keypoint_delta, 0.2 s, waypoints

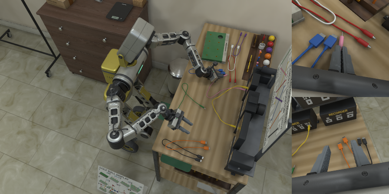R 149 1287 594, 76 57 -32, -39 0 -92, 45. L 438 1456 1076, 79 57 23, 27 0 -96, 2. Base. Camera 2292, -6 84 53, 100 7 0

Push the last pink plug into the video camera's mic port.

R500500500500500500500500500 L500501500499500505502500496 B500500500
